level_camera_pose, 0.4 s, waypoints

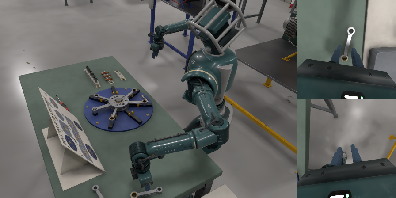R 85 836 1640, -10 98 18, 54 -10 84, 28. L 29 883 593, 17 98 5, 27 1 -96, 32. Base. Camera 955, 3 60 80, 100 -4 0
R521709660490598518554490584028 L507721398517598505527501404032 B500500500

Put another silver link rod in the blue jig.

L506732396517598504527500404032
